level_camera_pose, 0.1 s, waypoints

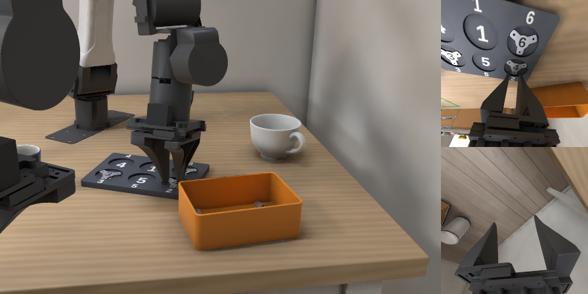R -209 236 350, 2 100 0, 46 -1 89, 75. L -61 342 751, -7 97 -23, 97 1 -25, 18. Camera 363, 1 36 93, 100 -2 0
R448559337502600500546499589075 L485585438493597477597501475018

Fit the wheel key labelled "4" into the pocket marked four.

L485586438493597476597501476018
